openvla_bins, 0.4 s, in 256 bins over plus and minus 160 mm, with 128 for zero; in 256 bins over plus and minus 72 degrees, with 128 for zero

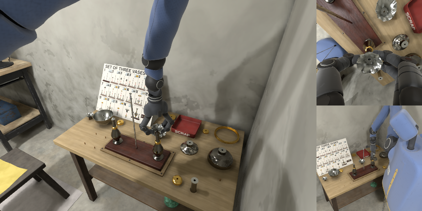R -5 127 858, 4 84 54, 94 -22 28, 20, tips 0 -25 158, 15 16 160, -15 21 160. Base. Camera 1493, -2 -84 -54

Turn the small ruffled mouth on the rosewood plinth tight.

128 128 129 129 159 148 4 128 131 127 128 128 127 128 123 127 128 128 128
